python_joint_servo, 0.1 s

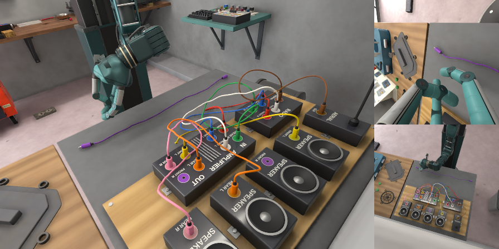R joints 13 -3 116 -76 -100 -103, 304 -244 114, -7 -56 -83, 35 76 -54, 27, tips 0 30 107, 15 9 152, -16 9 152. Torso joints 706. Base. Camera 851 -366 436, -63 48 -61, 65 76 -8
arm.servo_j([0.227, -0.051, 2.018, -1.329, -1.743, -1.792])
arm.gripper.move(0.027)
arm.move_thumb(0.000, 0.030, 0.107)
arm.move_index(0.015, 0.009, 0.152)
arm.move_middle(-0.016, 0.009, 0.152)
torso.move(0.706)
base.move(0.000, 0.000, 0.000)

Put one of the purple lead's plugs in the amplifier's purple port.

arm.servo_j([0.274, -0.037, 1.820, -1.387, -1.704, -1.722])
arm.gripper.move(0.026)
arm.move_middle(-0.015, 0.009, 0.152)
